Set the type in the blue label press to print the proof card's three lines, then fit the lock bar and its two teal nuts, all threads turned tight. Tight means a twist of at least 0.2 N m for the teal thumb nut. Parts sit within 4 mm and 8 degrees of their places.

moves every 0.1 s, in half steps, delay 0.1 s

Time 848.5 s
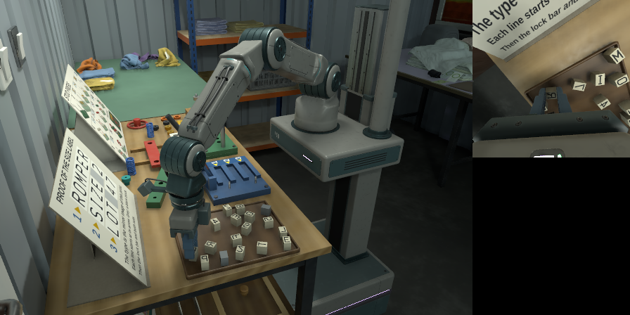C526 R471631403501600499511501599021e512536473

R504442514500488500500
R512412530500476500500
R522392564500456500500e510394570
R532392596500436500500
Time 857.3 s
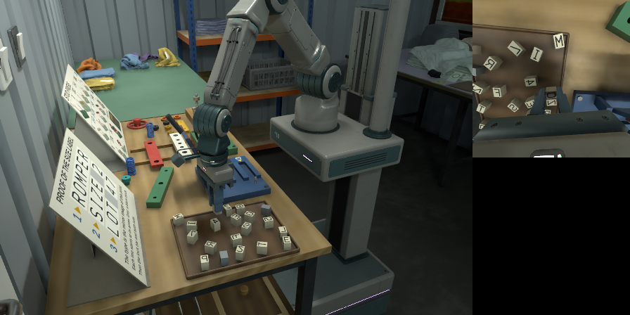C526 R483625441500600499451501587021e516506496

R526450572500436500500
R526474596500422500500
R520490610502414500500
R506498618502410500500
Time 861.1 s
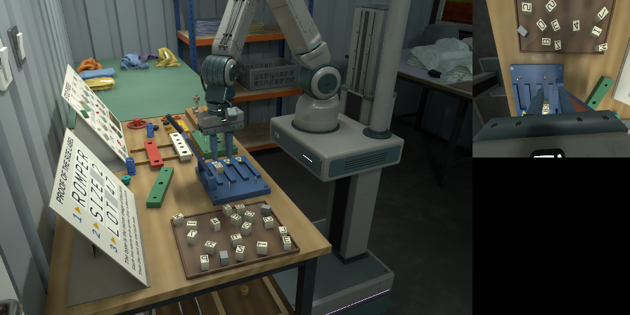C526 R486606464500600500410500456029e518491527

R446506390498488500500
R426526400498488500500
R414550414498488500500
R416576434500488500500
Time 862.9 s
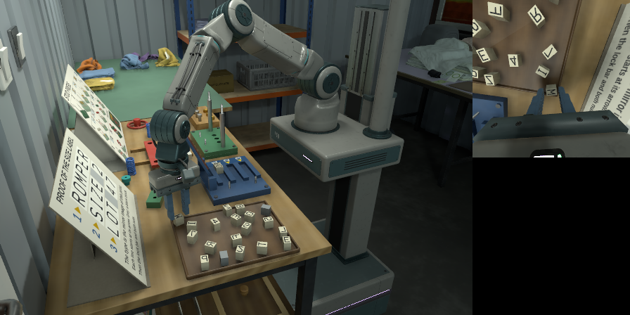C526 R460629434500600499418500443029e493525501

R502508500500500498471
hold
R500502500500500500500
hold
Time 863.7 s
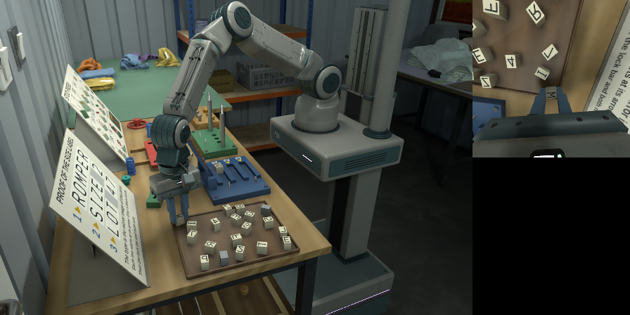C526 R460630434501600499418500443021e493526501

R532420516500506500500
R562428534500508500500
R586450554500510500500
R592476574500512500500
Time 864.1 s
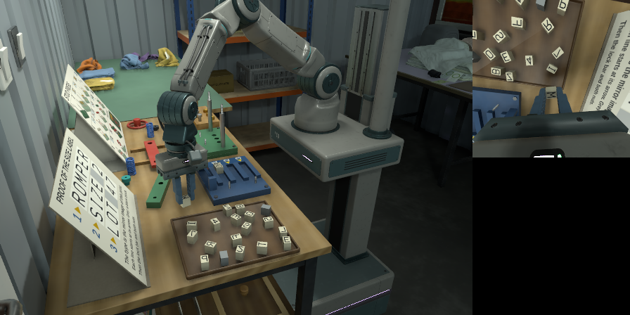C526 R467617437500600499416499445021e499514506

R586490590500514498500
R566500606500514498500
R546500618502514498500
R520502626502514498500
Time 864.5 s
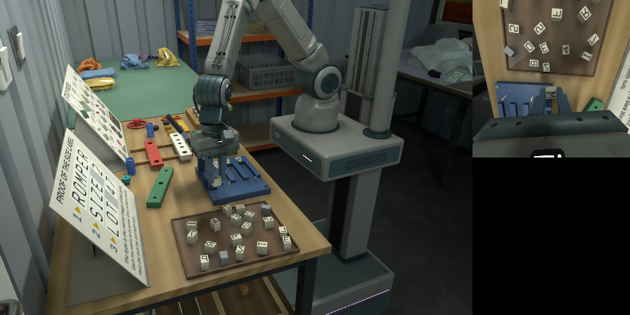C526 R485614455500600499412499453021e511499517

R500506624500514498500
R486526608500512498500
R484544584502510500500e482504530
R488546550502506500500e474514512
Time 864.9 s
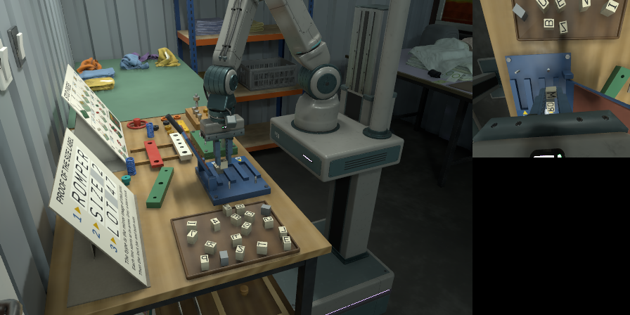C526 R486616479500600498407500462021e517492529

R494534522
R498518506500502500500
hold
hold
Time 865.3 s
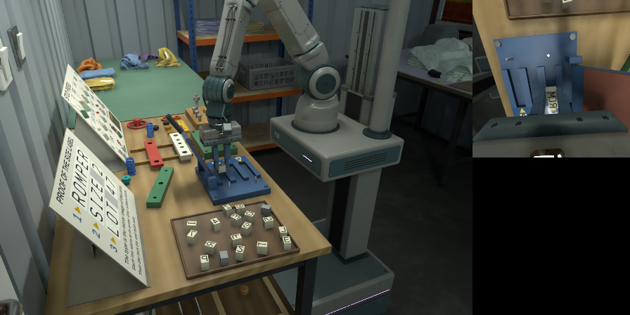C526 R485624486501600499406500466021e512494531

hold
R498504502
R498508506
R498514506
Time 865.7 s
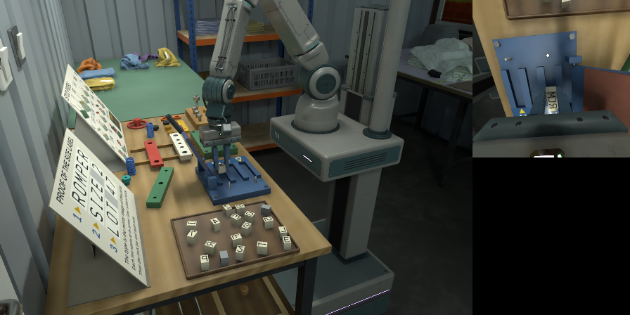C526 R484624486500600499406500465021e512494530

R498516506
R498514504
R500510502
hold
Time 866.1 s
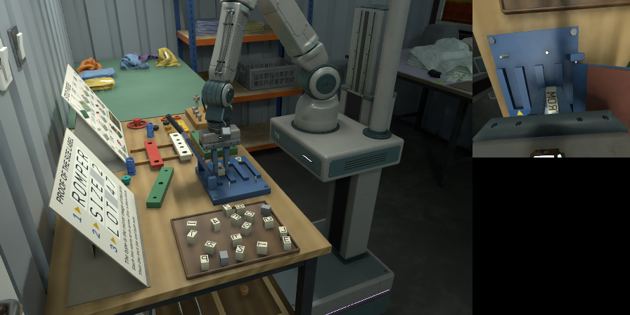C526 R484627487501600499406500465021e510496530

hold
hold
R500502502500498500510
R500502502500498500508
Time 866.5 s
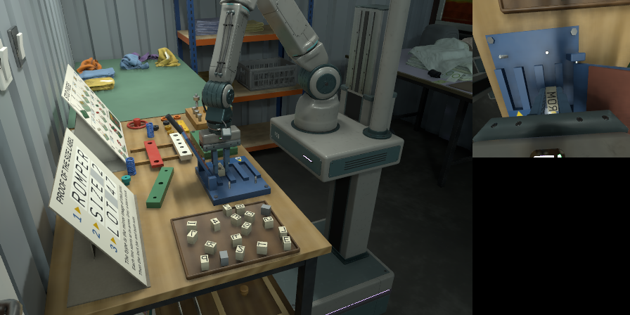C526 R484627487500600499406500465021e510496530

hold
hold
R500496498
R500486500
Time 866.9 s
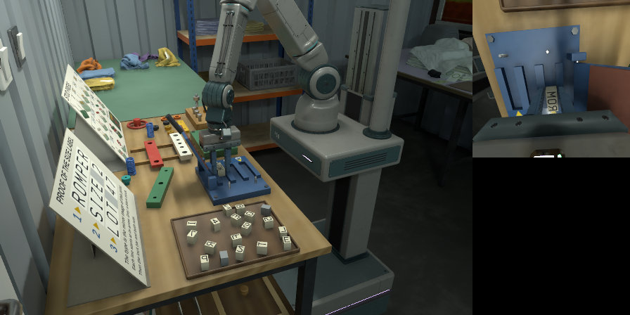C526 R484627487500600499406500465029e510496530

R500470500500502500500
R504448494500506500500
R508436482500512500500
R522452452500528500500
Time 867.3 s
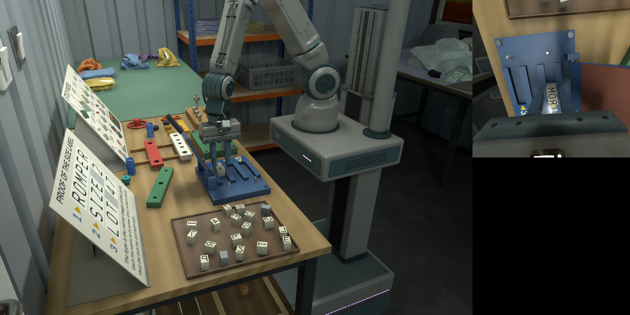C526 R485620486500600499405500467029e514493532

R534478420500548500500
R540496392500560498500
R540500378500566500500
R532500370500568500500
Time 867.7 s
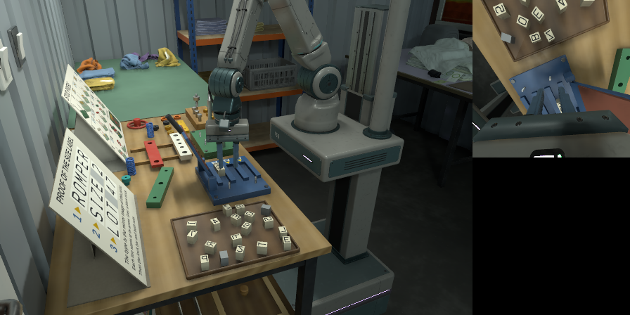C526 R491615469500600499400500502029e519492524

R524500366500570500500
R508500366500570500500
R496500366498568500500
R484502368498568500500
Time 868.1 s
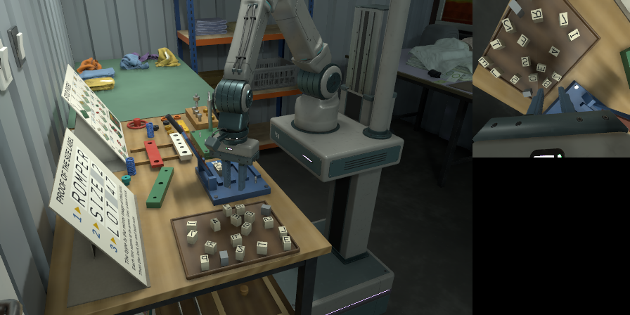C526 R495615441500600500413500549029e520498505

R472502370498570500500
R460500372500570500500
R450500374498568500500
R444502386498564502500
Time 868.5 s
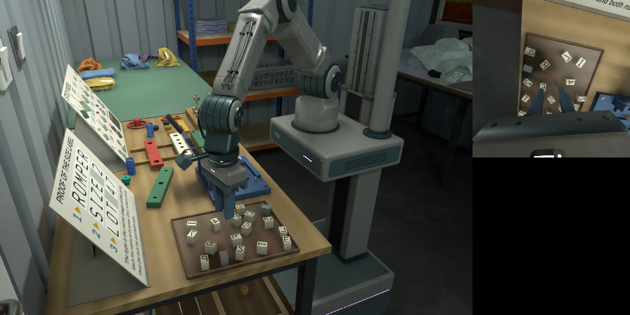C526 R488615414501600500447500585029e519512487

R446508404498560502500
R462528438498542500500
R478550468498522500500
R488550490
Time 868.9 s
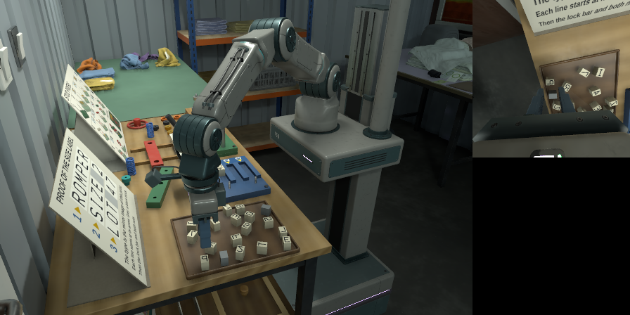C526 R479619397501600500481501598029e517531472

R496538498500502502500
R498520502
hold
R498500500498500500500
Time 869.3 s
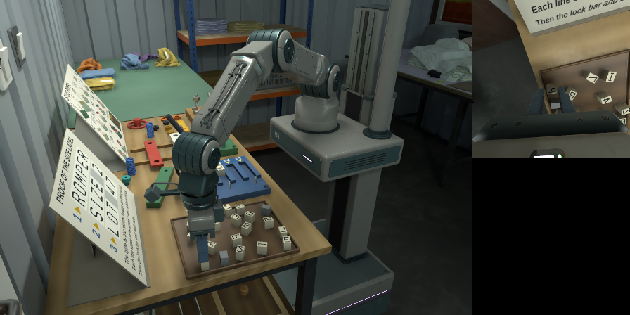C526 R478626396500600500483500599029e516537469

hold
hold
R500508502
R500518502
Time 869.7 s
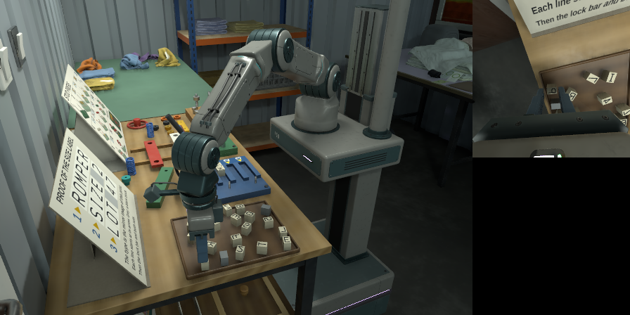C526 R478626396500600499483501599029e516537470

R500524502
R500522500
R500516500
R500508500500502500471
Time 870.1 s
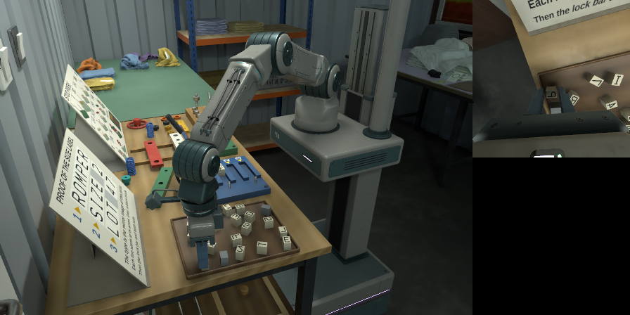C526 R478631396500600499483501599029e516539469

hold
R500500500500500500500
hold
R500498502
R500486502
R502468504500498500500
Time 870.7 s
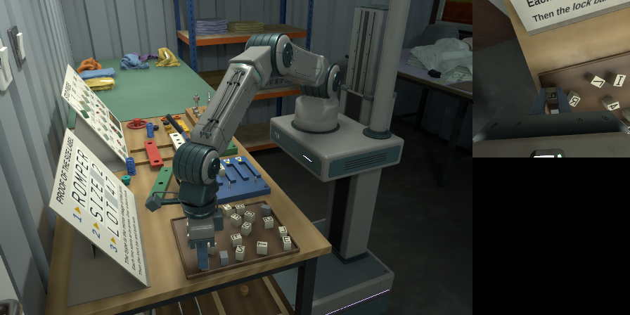C526 R478631396500600499483501599021e516539469

R508438520500486500500
R514418544500470500500
R524426580500448500500e500392572
R532456612502432500500
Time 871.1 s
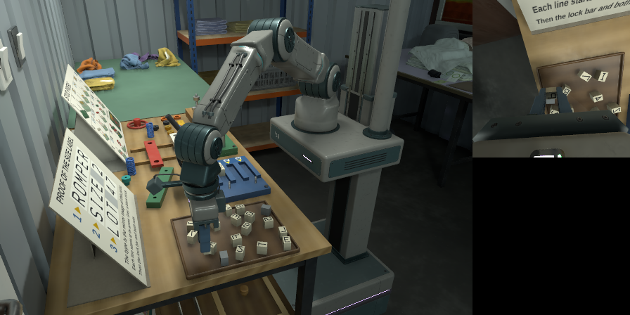C526 R480620400500600499473501596021e517528474

R534482630502426500500
R530494636502424498500
R524500638502422498500
R516500638502422500500
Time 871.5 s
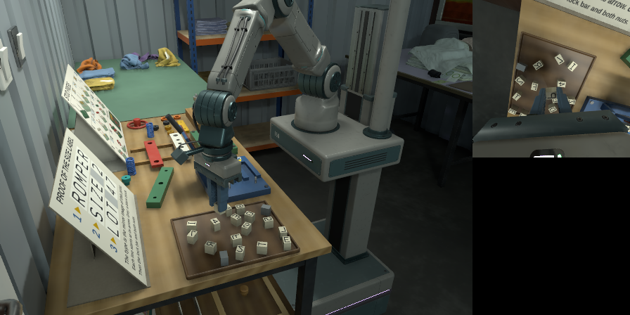C526 R486614425500600499430501571021e517507493

R508500638502424500500
R502500638502424498500
R494500638502424498500
R488504636500424500500
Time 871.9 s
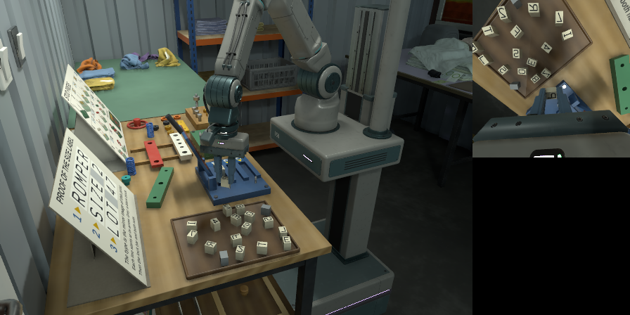C526 R489614454500600499403500523021e517496512

R486524620500430500500
R486542598502440500500
R490546560502460500500
R496538528500480500500
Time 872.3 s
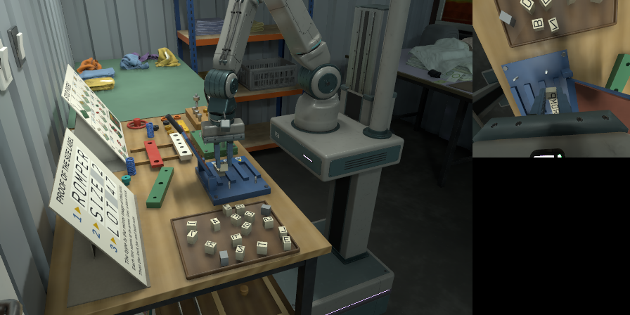C526 R486618479500600499404500474021e516493527

R498522508
hold
hold
hold
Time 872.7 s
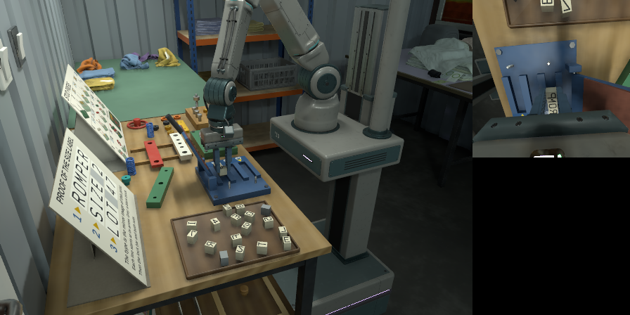C526 R486624482500600499406500465021e513494528

R500502500
R500506502
R498512504
R498516504
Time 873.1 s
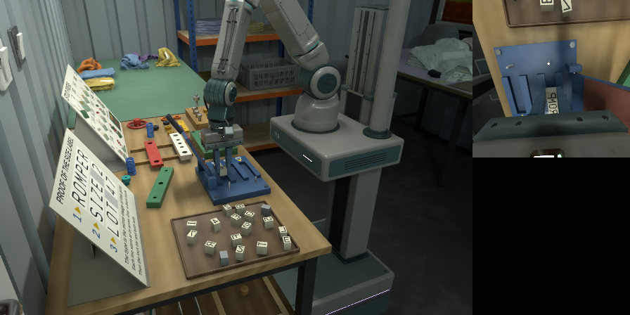C526 R486625483500600499406500465021e512495527

R498514502
R500510502
hold
hold
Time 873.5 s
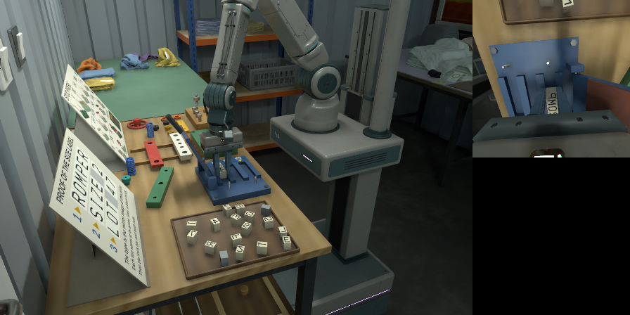C526 R486627483500600499406500465021e510496527

hold
R500500500502500500510
R500500500502500500508
R500500500500500500500
hold
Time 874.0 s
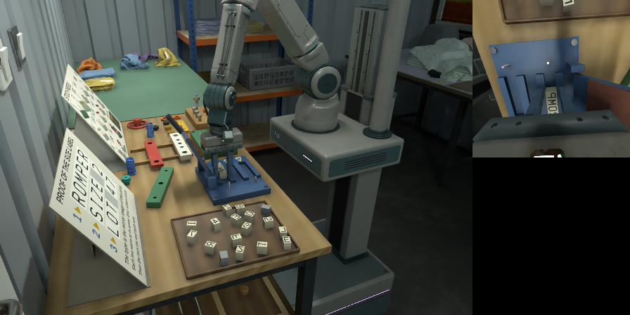C526 R486627483500600500406500465030e510496526

R500494500
R500484500
R502472496500504500500
R508464488500510500500
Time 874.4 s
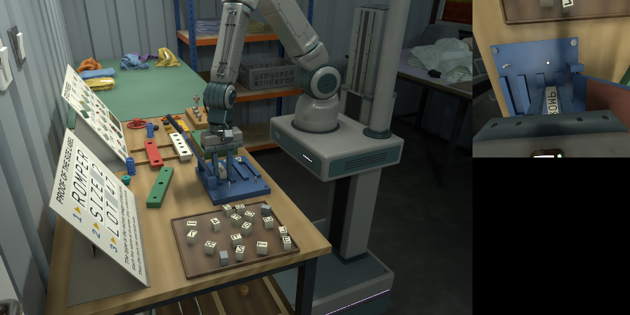C526 R486625483500600499406500466029e512495528

R522468466500526500500
R538484438500546500500
R546496410500560500500
R544500390500568500500
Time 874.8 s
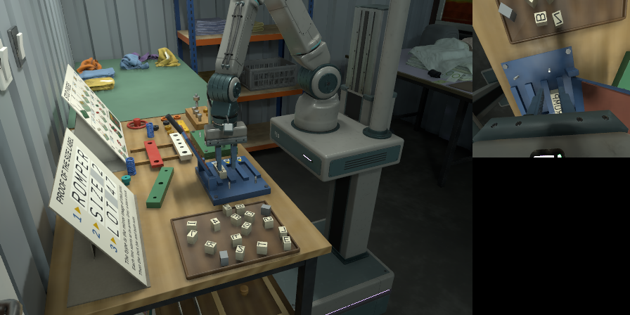C526 R491620474500600499401500489029e518493520

R534500382500570500500
R522500378500570500500
R508500380498570500500e502536426
R496500388498568500500
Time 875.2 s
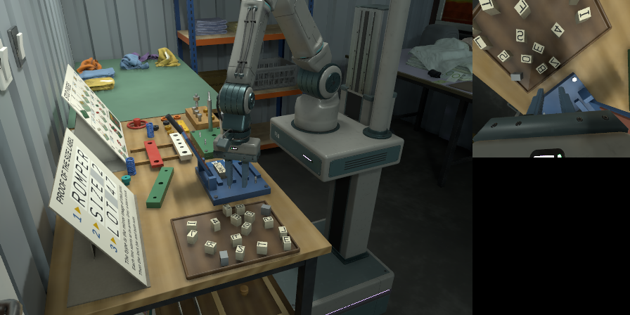C526 R497620452500600500405500532029e520497507

R488508412498556500500
R490520444500538500500
R494526474500520500500
R496526490
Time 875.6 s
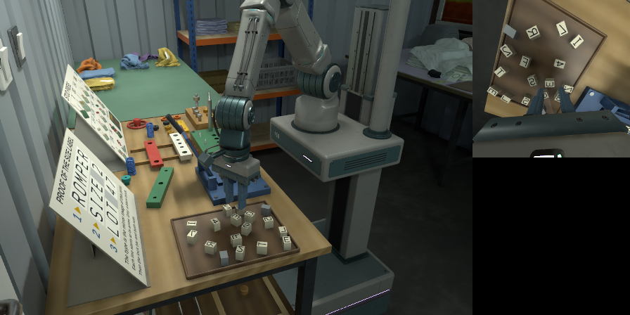C526 R495622434500600500425500567029e520505495

R498518498
R500508500
R500502502
hold
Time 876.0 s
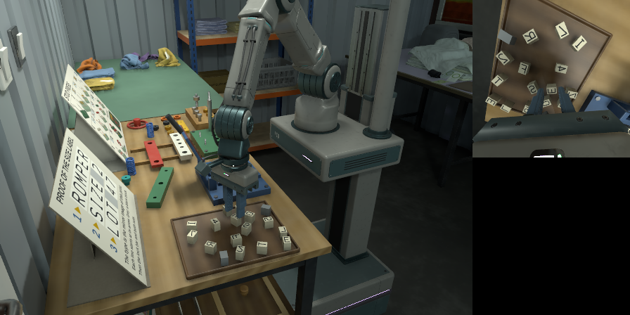C526 R495626433500600499427500569029e519507492

hold
R500508502
R500518502
R500524500
R500522500
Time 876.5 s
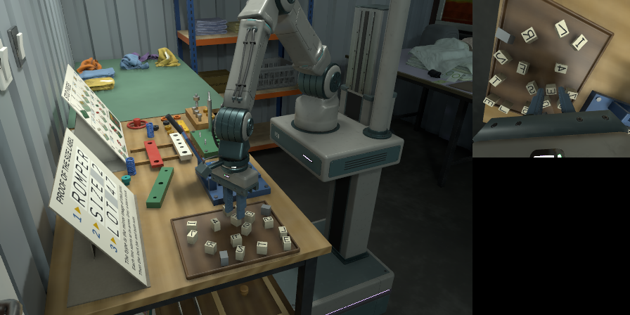C526 R495627433500600499427501569029e518508492

R500514500
R500508500500500500471
R500504500
hold
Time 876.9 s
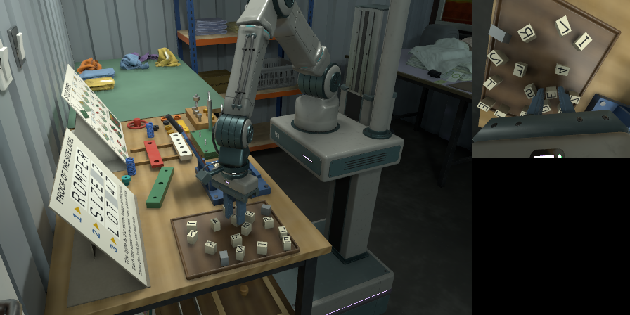C526 R495631433500600499427501569021e518510490

hold
R500500500
R500492500
R500478502
R498448514500492500500
R496420528500478500500
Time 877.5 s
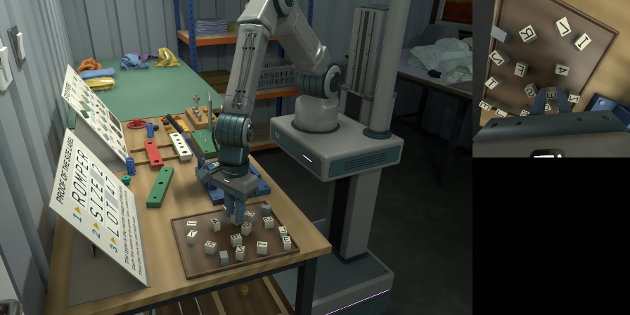C526 R495629433500600499427501569021e518509491

R490410558500458500500
R484418586500440500500
R480446608500428500500
R480476616502424500500
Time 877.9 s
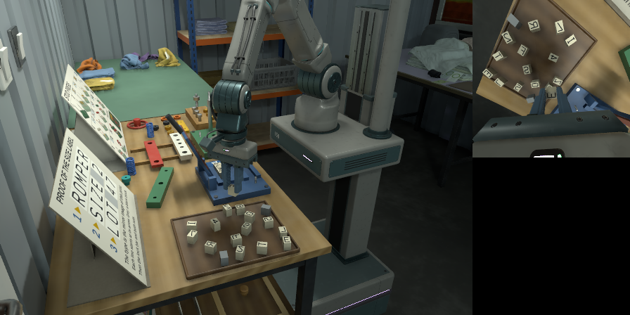C526 R493612444500600499411500546021e521497506

R480504618502422498500
R478524614502424498500
R482550598502432500500
R488568574500444500500
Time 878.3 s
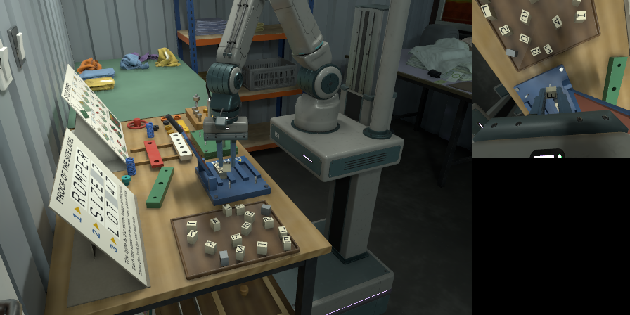C526 R489612468501600499400500493021e520491522

R494560544500466500500
R496538520500484500500
R500516504
hold
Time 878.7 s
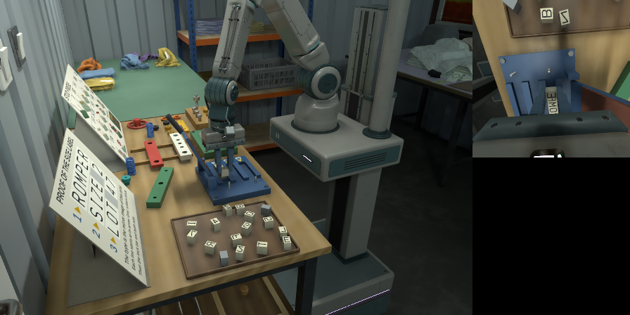C526 R487623479501600499406501465021e513495525

hold
hold
R498504502
R498508504
